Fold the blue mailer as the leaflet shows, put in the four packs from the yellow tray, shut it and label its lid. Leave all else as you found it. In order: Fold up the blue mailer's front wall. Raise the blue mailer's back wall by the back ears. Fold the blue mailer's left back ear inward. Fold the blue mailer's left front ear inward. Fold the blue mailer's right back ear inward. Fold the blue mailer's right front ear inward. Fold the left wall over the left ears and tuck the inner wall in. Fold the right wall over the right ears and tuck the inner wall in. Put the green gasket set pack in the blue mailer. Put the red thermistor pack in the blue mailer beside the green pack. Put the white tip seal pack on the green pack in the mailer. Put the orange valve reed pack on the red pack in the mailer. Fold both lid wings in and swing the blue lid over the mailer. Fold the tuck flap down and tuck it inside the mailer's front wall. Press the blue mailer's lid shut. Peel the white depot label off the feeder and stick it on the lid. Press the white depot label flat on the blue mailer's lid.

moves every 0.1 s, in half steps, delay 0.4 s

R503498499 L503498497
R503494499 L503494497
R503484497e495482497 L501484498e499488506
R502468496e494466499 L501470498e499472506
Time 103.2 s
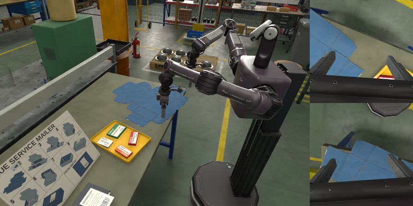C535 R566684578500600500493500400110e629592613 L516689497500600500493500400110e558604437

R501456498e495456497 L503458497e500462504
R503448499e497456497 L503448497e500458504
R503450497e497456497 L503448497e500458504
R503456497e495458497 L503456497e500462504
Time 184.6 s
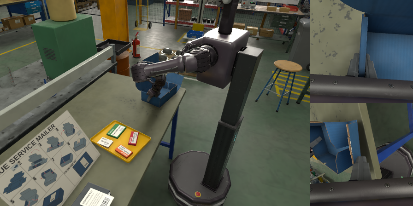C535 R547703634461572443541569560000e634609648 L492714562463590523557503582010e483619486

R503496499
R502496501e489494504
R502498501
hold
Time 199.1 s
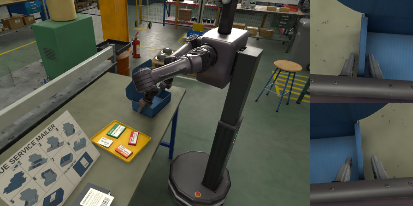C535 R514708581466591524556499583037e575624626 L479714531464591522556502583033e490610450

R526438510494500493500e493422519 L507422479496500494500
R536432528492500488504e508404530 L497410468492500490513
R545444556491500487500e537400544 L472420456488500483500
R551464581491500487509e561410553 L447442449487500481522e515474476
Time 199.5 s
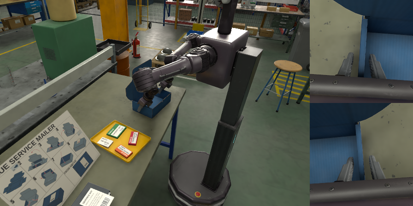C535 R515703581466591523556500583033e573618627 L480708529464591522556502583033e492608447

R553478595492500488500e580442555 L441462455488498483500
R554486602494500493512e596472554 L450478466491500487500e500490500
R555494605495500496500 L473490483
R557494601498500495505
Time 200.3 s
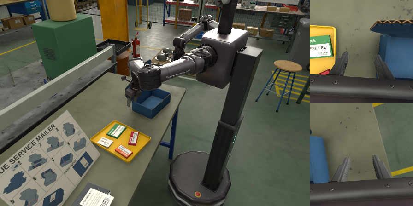C535 R535689615479597514555500583053e604593647 L466689516481597512557501582055e497600439

R515498529
R506500507500502500503
hold
R501498498 L503498499
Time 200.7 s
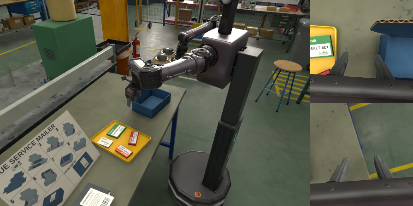C535 R544688631481597512555500583053e620593649 L466689516480597511557502582055e497600439

hold
hold
hold
hold
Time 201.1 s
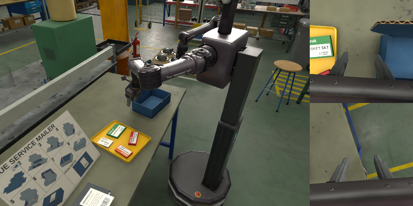C535 R545688632482598512556500583054e621593649 L466689516480597511557502582055e497600439

hold
hold
L504498500
L504496502
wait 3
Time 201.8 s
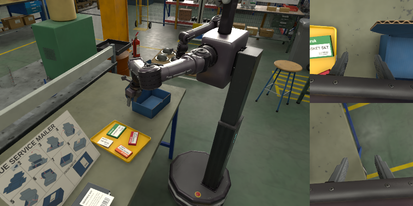C535 R544688632482598512556500583056e621593649 L466689516480597511557502582055e497600439

B497503500
B489511500
B479521500
B469531500
B463537500
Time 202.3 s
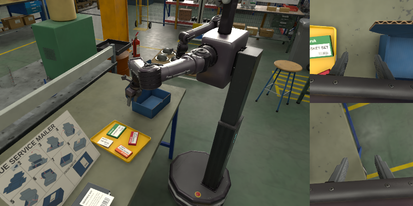C535 R544688632482598512556500583056e621593649 L466688516480597511557502582055e497600438

B461539500
B465536500
B472529500
B481518500
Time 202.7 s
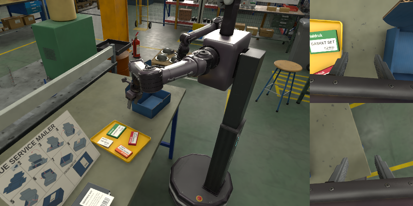C535 R547689618482598512556501583056e624593632 L469688502480597511557502582055e500600420

B492507500
L505498509
hold
hold
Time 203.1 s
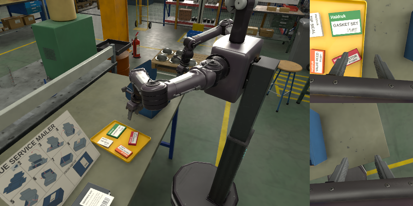C535 R549687597481597513556500583056e626593616 L471688480480597512556501583055e501600405

hold
hold
hold
hold
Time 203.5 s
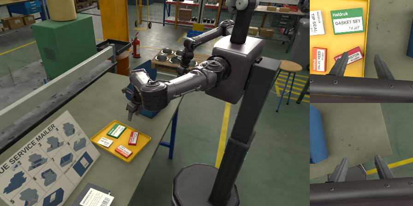C535 R550689597482598512556500583056e626593613 L471688481480597511557502582055e501600403

hold
hold
L496502500500512500510
L487508500500524500536
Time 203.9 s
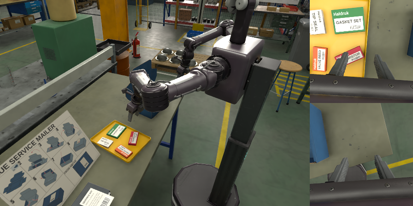C535 R550688595481597513556500583056e626593613 L472688479480597512556502583055e502600402

L478514501500536500500
L470518504500548500540
L463524505501560498532
L455528506501572498500
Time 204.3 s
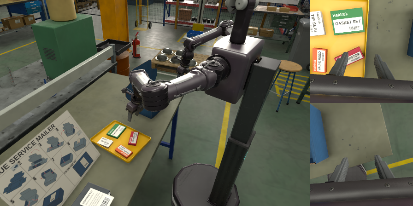C535 R550688596482598512556500583056e626593613 L471689480481597512560502580055e502600402

L450530508502580501500
L448532507502584501500e466502550
L451532506500582500500e465498565
L453528507500576500500
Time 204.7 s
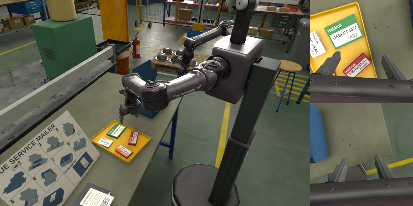C535 R550688596482598512556500583056e626593613 L463694481489598519588501548099e500601405

L462522506500564500500
L472516503499548502500
L487508500501526503500
hold
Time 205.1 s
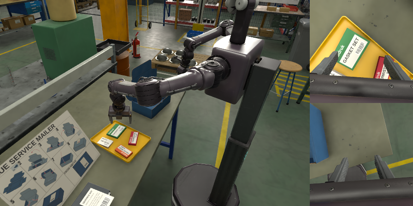C535 R549688596482598512556500583056e626593613 L451702482503597522599500488099e493601418

L503498497500500500500
hold
hold
L501514498
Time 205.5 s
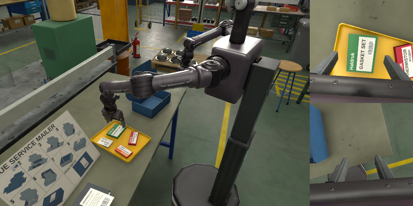C535 R549688596482598512556500583056e627593613 L445705483509597521591500459099e490602424

L502530496
L504546495
L503552497499500502500
L503540497
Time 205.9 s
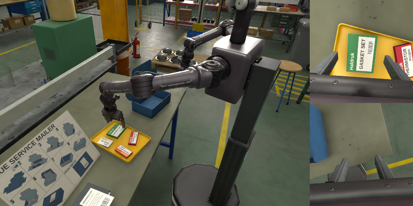C535 R550688596482598512556500583056e627593613 L445705483509597521591500459099e490602425

L503520499500500500497
hold
L503498499500498500496
hold
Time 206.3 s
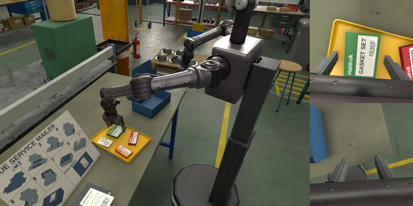C535 R550688596482598512556500583056e627593613 L445716482509597520591500459099e489607428

L503498499499500502497
hold
L503498499500500500497
hold
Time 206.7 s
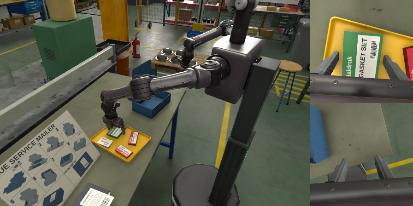C535 R550688596482598512556500583056e627593613 L445718482509597520591500460095e489608429

L503498499500500500497
hold
L503498499500500500497
hold
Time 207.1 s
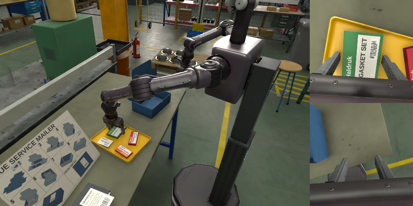C535 R550688596482598512556500583056e627593613 L445718482509598520592500460089e489608428

L503498499500500500497
hold
L502498501500500500497
hold
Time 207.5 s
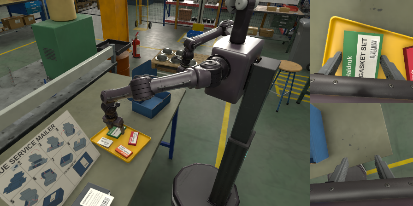C535 R550688596482598512556500583056e627593613 L445718482509598520592500460083e489608429

L503498499500500500497
hold
L504494500
L505478503500494500500
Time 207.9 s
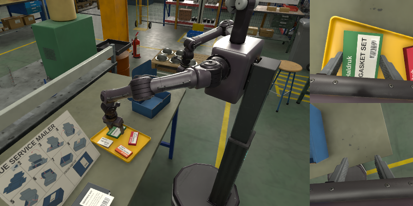C535 R550688596482598512556500583056e627593613 L445718482509597520592500460077e489608429

L510460507500484500500
L519454516500466500500
L528458526500448500500
L538466533500432500500
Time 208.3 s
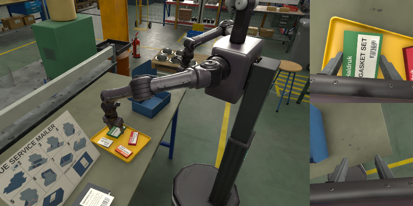C535 R549688596482598512556500583056e627593613 L445716482509597520592500461076e489607428

L541470539500420500500
L540468538500416500500e504498491
L538464537500414500500e497496507
L537460535500416500500e492494516
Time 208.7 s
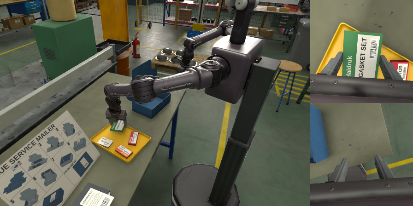C535 R550688596482598512556500583056e627593613 L451707488501597522600500498076e492605420

L537454535500424500500
L544454543500440500500
L557462557500456500500
L567474573500476500500
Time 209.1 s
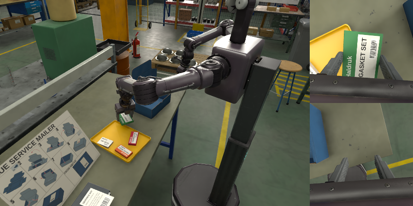C535 R550688596482598512556500583056e626593613 L459700496487598518581500559076e492604419

L573484589500490500500
L574494596e482500606
L573502600
L565508598
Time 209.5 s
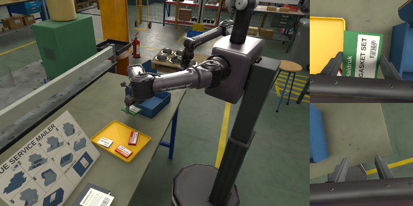C535 R550688596482598512556500583056e626593613 L469692506481597513557500582076e490603425

L558512589501500498500e509506608
L548514573e512490592
L535512554
L519506526
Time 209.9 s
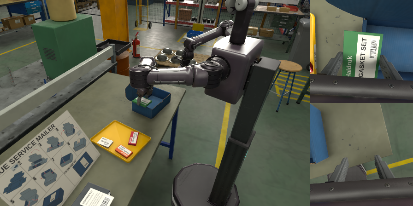C535 R550688596482598512556500583056e627594613 L486692531481597512555500583076e486605452

L506500507
hold
hold
hold
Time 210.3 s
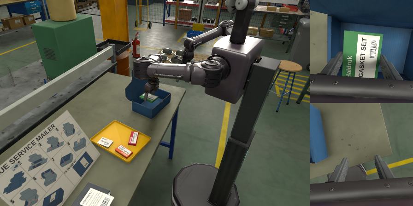C535 R550688596481598512556500583056e627593613 L494694544482598512555500583076e489604467

hold
L500498496
hold
L500498496
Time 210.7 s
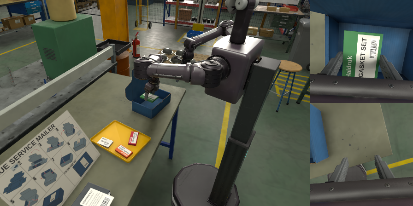C535 R550688596482598512556500583056e627593613 L494695544482598512555500583076e489604467

hold
hold
hold
L502514496
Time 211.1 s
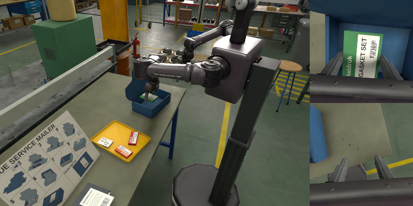C535 R550688596482598512556500583056e627593613 L493694543482598512555500583076e489604467

L502532496
L502550496
L502560496
L500566496
L502564496
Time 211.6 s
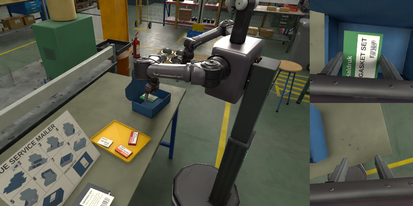C535 R550688596481598512556500583056e627593613 L494698543482598512555500583076e489606467

L502548496
L501532498
L501520498
L502510496500500500513
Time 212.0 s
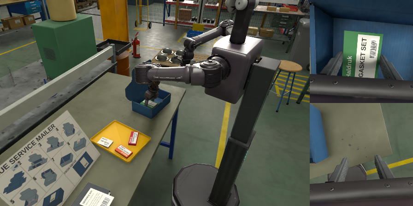C535 R550688596482598512556500583056e627593613 L493712543482598512555500583076e490613469

hold
hold
hold
hold
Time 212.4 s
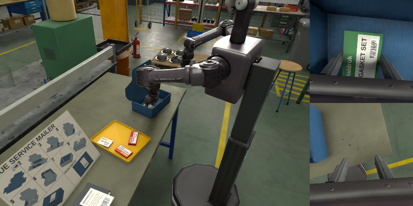C535 R550688596482598512556500583056e627593613 L493718543482598512555500583076e491616469

hold
L501494498
L501472498
L500446496
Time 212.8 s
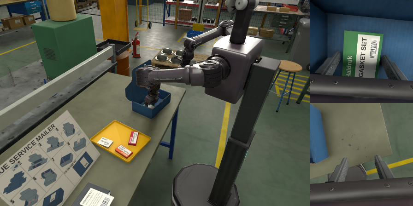C535 R550688596482598512556500583056e627593613 L494718543482598512555500583089e491616470

L496420489
L490406480e487448476
L476410456
L463428432
L451454411
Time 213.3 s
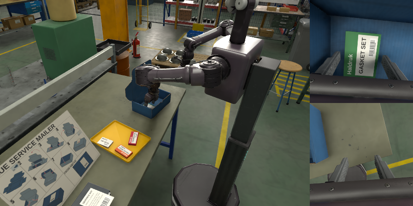C535 R550688596482598512556500583056e627593613 L493710542482598512555500583089e489611467

L439476399
L433490394
L438498392
L463512390
